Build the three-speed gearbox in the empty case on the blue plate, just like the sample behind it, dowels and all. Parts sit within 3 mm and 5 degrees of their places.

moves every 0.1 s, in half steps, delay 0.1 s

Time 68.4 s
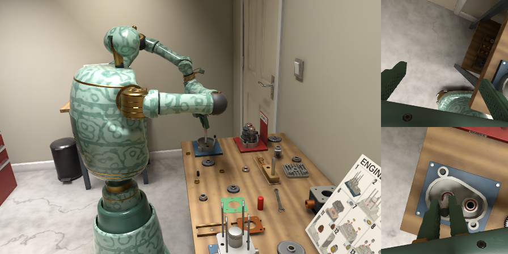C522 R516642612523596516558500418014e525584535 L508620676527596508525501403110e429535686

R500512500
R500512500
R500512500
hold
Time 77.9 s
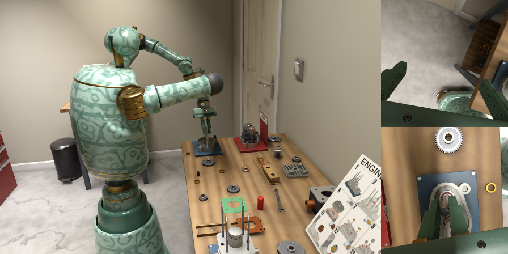C522 R516644596506596472402500478014e522567544 L508620676527596508525501403110e429535686

R498510499
R498508499
hold
hold
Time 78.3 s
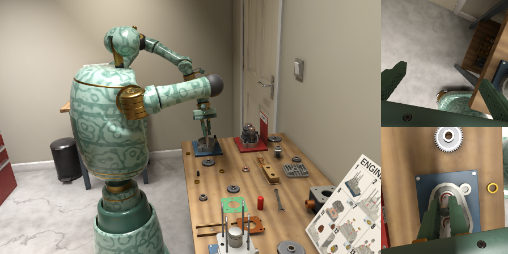C522 R516645596506596472402500478014e522568544 L507620676527596508525501403110e429535686

R498504499500500500510
R498504499500500500508
hold
hold
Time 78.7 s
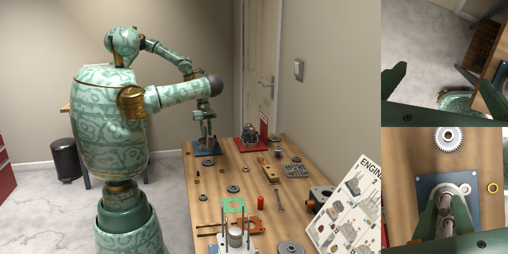C522 R516646596506596472402500478022e522568544 L508620676527596508525501403110e429535686

R501494498
R500470500
R500444500500500500532
R499430496
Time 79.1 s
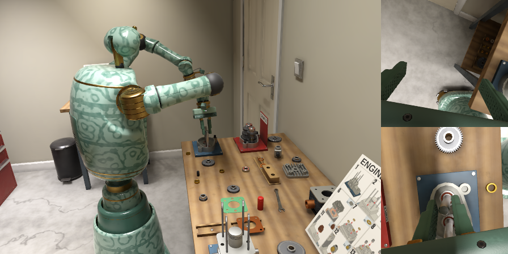C522 R516642596506596472402500478025e522567544 L508620676527596508525501403110e429535686

R503432484498498499500
R511448459
R519468433496498499500
R528488410494496498500
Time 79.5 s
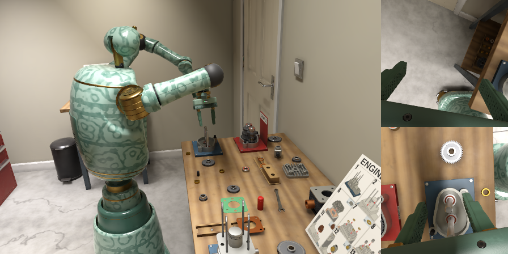C522 R518630591507596472403500477054e522557539 L507620676527596508525500403110e429535686

R532500397492496498500e515502411
R532508393492496498500
R532512391494496500500
R533514389494496500500
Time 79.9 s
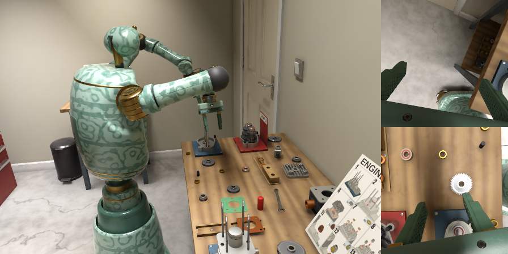C522 R524630569509594468403501474054e525556521 L508620676527596508525500403110e429535686

R533514393492496498500
R534514391492494498500
R533516393492494498500
R532518391492496498500
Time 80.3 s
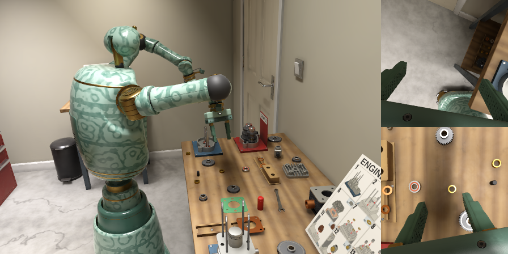C522 R532633546511593465405500470054e524559499 L508620676527596508525500403110e429535686

R532516393492496498500
R532518391492496498500
R532518393492496498500
R532518393494496498500
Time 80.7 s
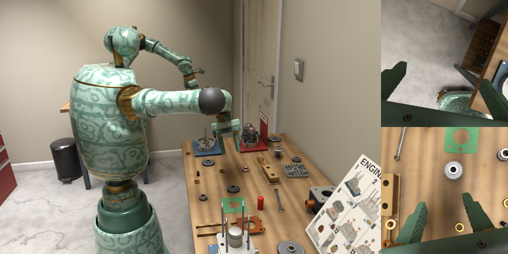C522 R539637524514591461405500467054e517565480 L508620676527596508525500403110e429535686

R534518391494496498500
R533518393492496498500
R531518394492496498500
R533516395493496496500
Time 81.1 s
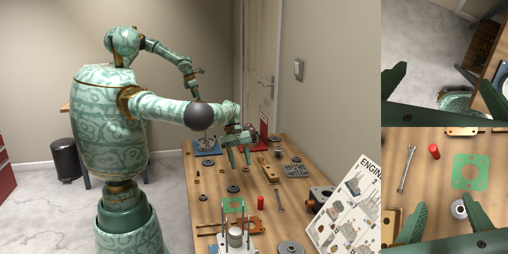C522 R546641501516589458407500464054e507571464 L508620676527596508525501403110e429535686

R532518393495494496500
R534518391495494496500
R534518391492496498500
R533518395492496498500
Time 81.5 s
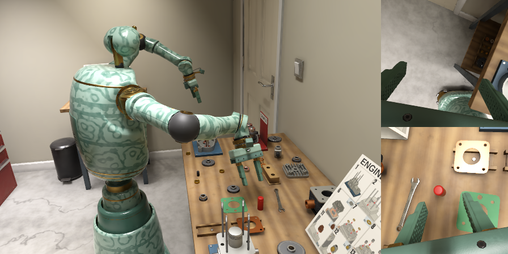C522 R553645478519587455408500461054e496575454 L508620676527596508525501403110e429535686

R533518393495494496500
R533518393495494496500
R533518395495496496500
R535518396495496496500
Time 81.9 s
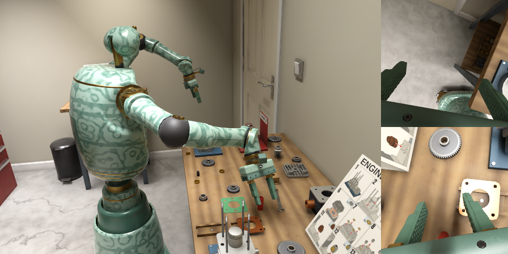C522 R560649456522585453409500458054e489577449 L507620676527596508525501403110e429535686

R535518394493496496500
R535518396493494496500
R532518399495494496500
R527516414497496497500
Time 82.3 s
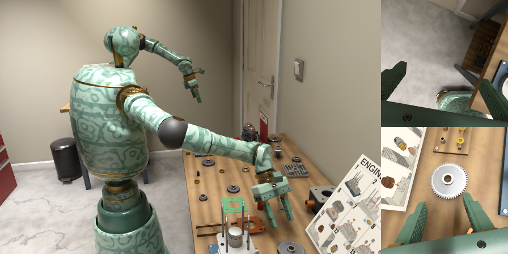C522 R567653434525583450411499455054e489578449 L508620676527596508525501403110e429535686

R522510436497496497500
R515504467
hold
R502498501
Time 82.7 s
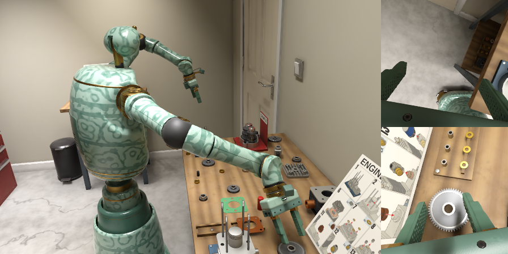C522 R571655422527582449412500453054e491578451 L508620676527596508525501403110e429535686

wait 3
R499500502
R501500503
hold
R500500500
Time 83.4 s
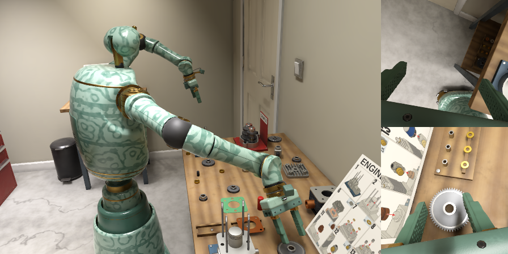C522 R571655422527582449412500453054e491578451 L508620676527596508525501403110e429535686

hold
hold
R496514501500500500484
R493530502
R494534500
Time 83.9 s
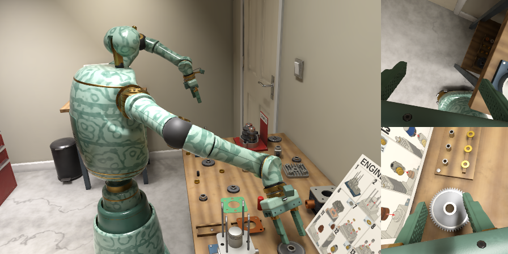C522 R571657422527582449412500453045e492579451 L508620676527596508525501403110e429535686

R498528499
R498522499
R499518502
hold
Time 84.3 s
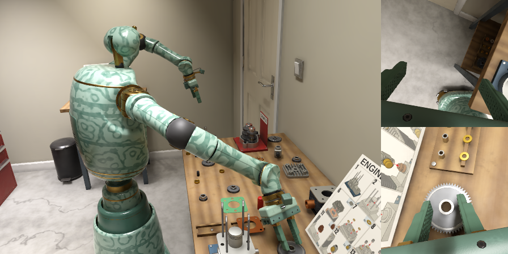C522 R570663422527582449412500453038e494580453 L508620676527596508525501403110e429535686

R498502499
hold
R498498499501500498462
hold
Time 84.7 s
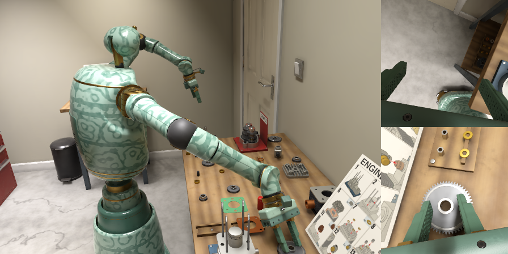C522 R570665423527582449412500453038e495581453 L508620676527596508525501403110e429535686

hold
hold
R500500500
hold
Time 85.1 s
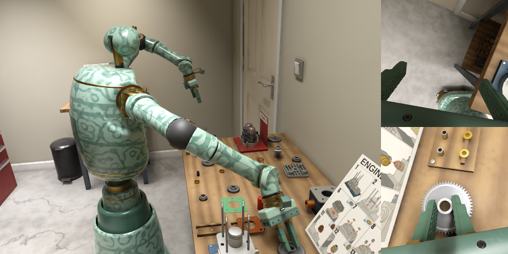C522 R570665422528581449412501453023e494580453 L508620676527596508525501403110e429535686

hold
hold
R500472500
R499446504500498500500
R493434521498494499500
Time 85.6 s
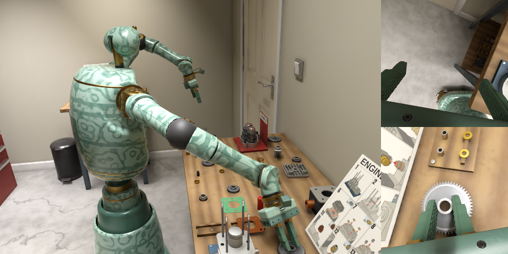C522 R570663423528582449412501453023e493580452 L508620676527596508525501403110e429535686

R487436542498490499500
R482446570500484500500
R476458591500482500500
R472466604500480500500
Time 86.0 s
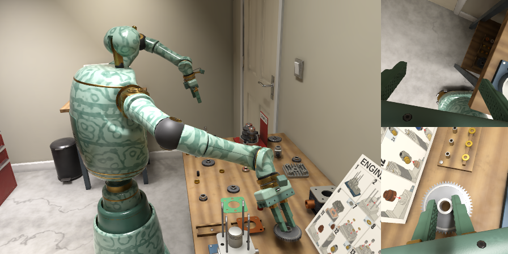C522 R568650431531581451415500447023e485577447 L508620676527596508525501403110e429535686

R471472606500480500500
R470476608500478500500
R470478608500478500500
R470480608500480500500
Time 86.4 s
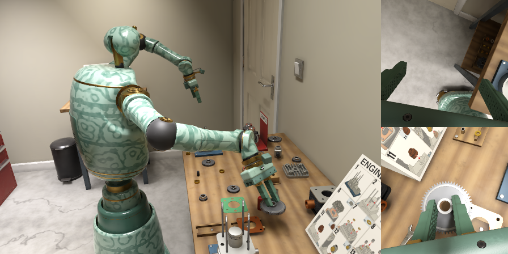C522 R562644453538581456424500435023e480576445 L508620676527596508525501403110e429535686

R470482608499480502500
R470482610499480502500
R469482612500478500500
R470482610500478500500
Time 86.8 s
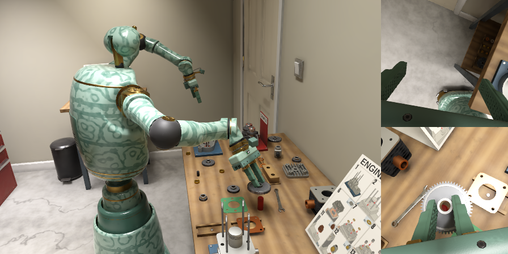C522 R555640476544581462435500424023e483576446 L508620676527596508525501403110e429535686

R470484610500480500500
R469484612500480500500e557500532
R469484614502478501500e562494542
R470482610500478500500
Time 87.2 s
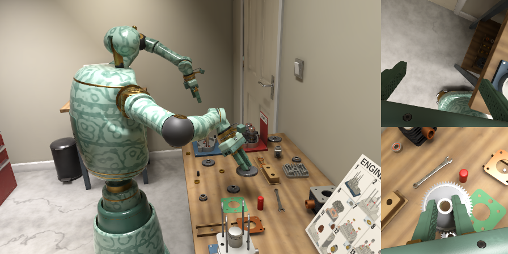C522 R549637499549581469447500415023e493577452 L508620676527596508525501403110e429535686

R468484609500480500500
R467484611500480500500
R468484609500478500500
R467484611500478500500
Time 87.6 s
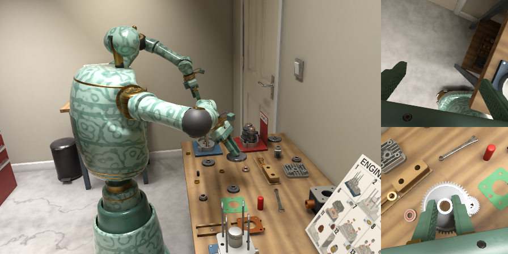C522 R542634522553581476460500408023e507575464 L508620676527596508525501403110e429535686

R468484609502480501500
R468484609502480501500e554476603
R467484611500478500500
R468486609500478500500
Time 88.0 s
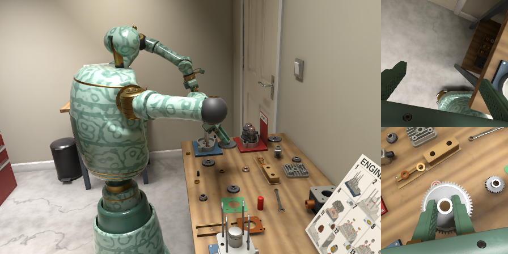C522 R535631545556582485475500403023e520572484 L508620676527596508525501403110e429535686

R468486609502478501500
R468486607502480501500
R466486609500480500500
R466488609500480500500
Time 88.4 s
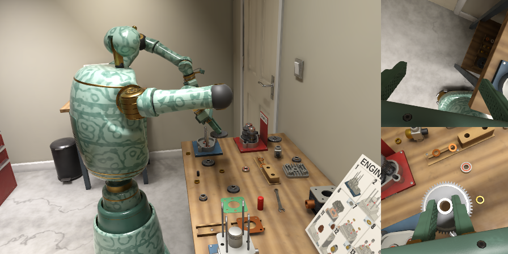C522 R529629568557582494490499400023e527568508 L508620676527596508525501403110e429535686

R466490609502478501500e498506594
R466490609503478499500e492514592
R467494607501480498500
R470502602500480500500
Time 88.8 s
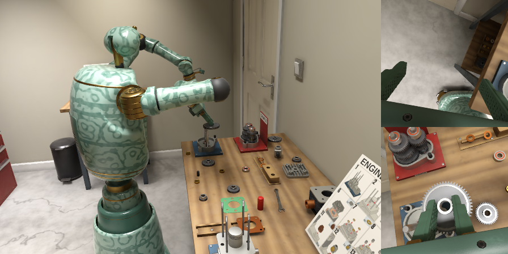C522 R522627591558582502505499400023e526568529 L508620676527596508525501403110e429535686

R474512590502482501500
R484524558502486501500
R491530529502492501500
R498520508501496498500
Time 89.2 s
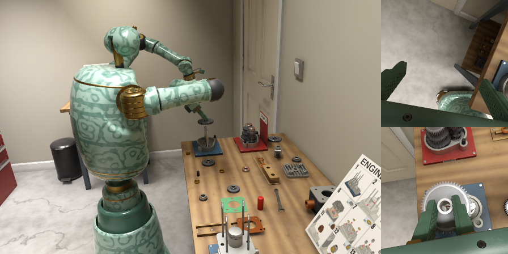C522 R516630610557582509518499402023e522573544 L508620676527596508525501403110e429535686

R500506500501498498500
hold
hold
hold
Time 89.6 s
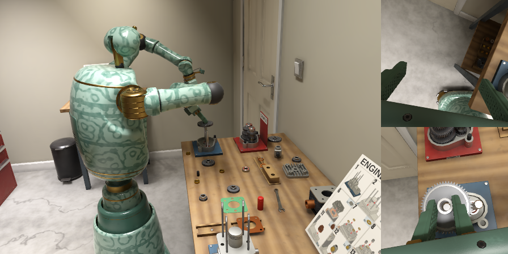C522 R516633611557582511520500402023e522576545 L508620676527596508525501403110e429535686

hold
hold
R501496498
hold
R499496497
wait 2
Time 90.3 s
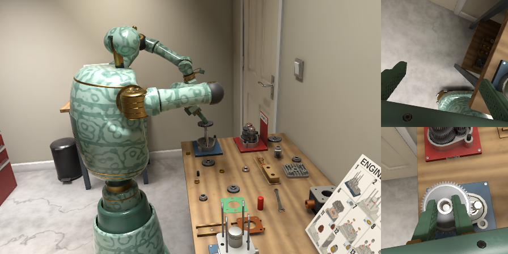C522 R516633611557582511520500402023e522576544 L508620676527596508525501403110e429535686

R497502501501500498500
R497506503
R497508501501500498500
R498508499
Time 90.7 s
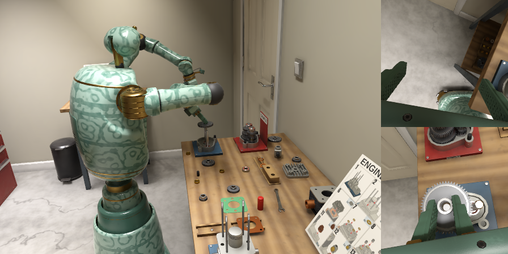C522 R516634611557581511519500402023e522577545 L508620676527596508525501403110e429535686

R498510499
R498510499
R498510499
R498508499
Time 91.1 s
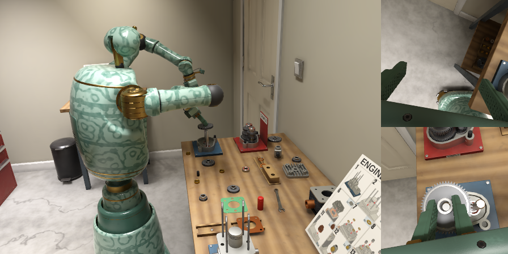C522 R516636611558581511519500402023e522578545 L508620676527596508525501403110e429535686

R498504499
hold
hold
R498520499
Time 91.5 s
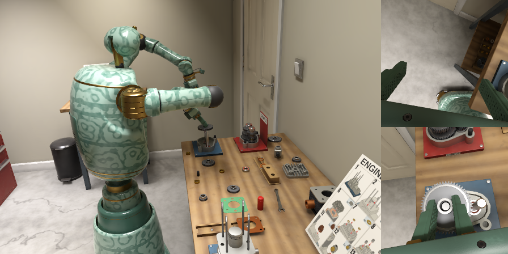C522 R516638611558581511519500402023e522580545 L508620676527596508525501403110e429535686

R498544499e496540499
R501556498
R501556498
R498554499
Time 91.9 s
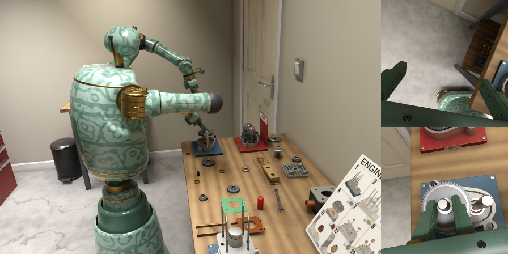C522 R516647611558581511519500402023e521586545 L508620676527596508525501403110e429535686

R496550499
R498538499
R499524497
hold
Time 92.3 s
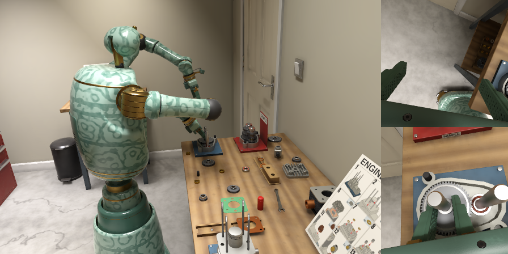C522 R516657611558581511520500402023e520594545 L508620676527596508525501403110e429535686

R499502497
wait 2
R500504500500500500510
R500504500500500500508
hold
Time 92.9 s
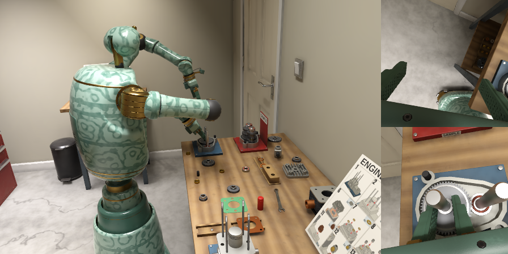C522 R516658611558581511520500402029e519594545 L507620676527596508525501403110e429535686

hold
R501486498
R501460498
R500434500
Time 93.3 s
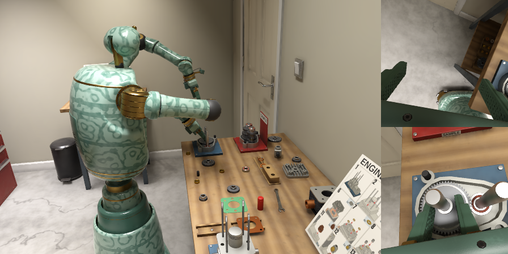C522 R516657611558581511520499402031e519594545 L508620676527596508525501403110e429535686

R498418499
R498412499499502502522
R499412497499504502500
R502422488499508504500
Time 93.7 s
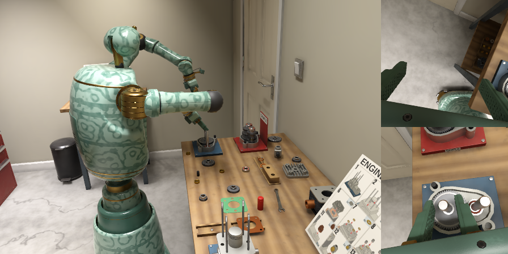C522 R516641611558581511519500402031e522583545 L508620676527596508525501403110e429535686

R505446472498512506500
R512470447500518508500
R519496420499524510500
R522514402500528513500e518498422
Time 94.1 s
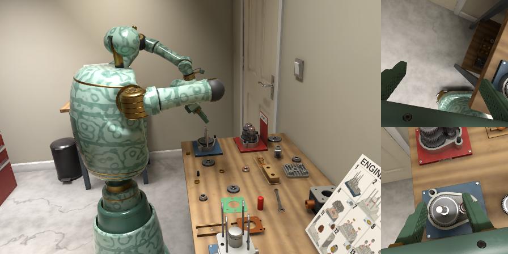C522 R517629605555583506511500401053e524572541 L507620676527596508525500403110e429535686

R523526394500530515500e518510409
R523532392500532515500e513516406
R523536394500532515500
R522538396502532515500
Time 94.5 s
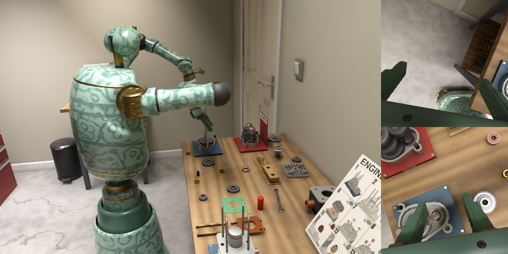C522 R522633584547588496490500401053e527572522 L508620676527596508525501403110e429535686

R521540398502530513500
R521542398502530513500
R521544400504530514500
R521548406505530512500
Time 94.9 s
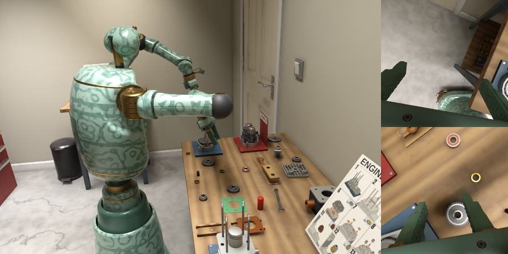C522 R527642562535593488468500405053e526577500 L508620676527596508525500403110e429535686

R518554416505526510500
R511558438504522508500
R504556466502516507500
R502540488501508504500
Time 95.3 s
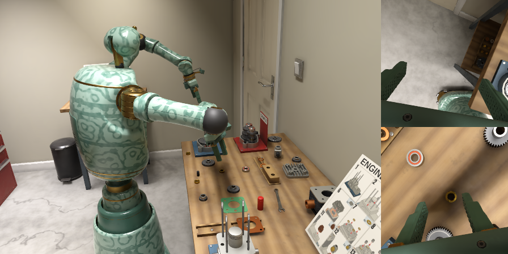C522 R531653545525596486450500414053e519584483 L508620676527596508525501403110e429535686

R501518498
R498504499
hold
hold
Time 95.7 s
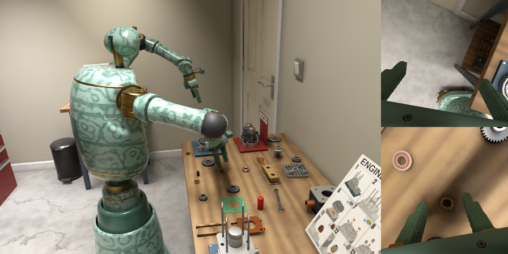C522 R531659543522596485447499415053e518586482 L508620676527596508525501403110e429535686

hold
hold
R499498502
hold
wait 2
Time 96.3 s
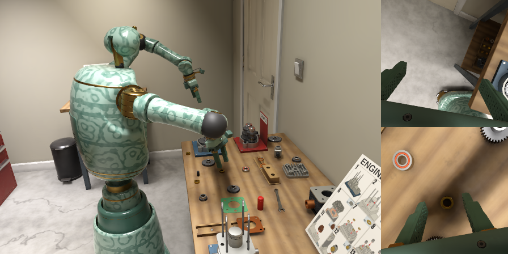C522 R531659544523596485447499415053e519586482 L508620676527596508525501403110e429535686

R498520499501500498484
R496542501
R496544501
R498532499
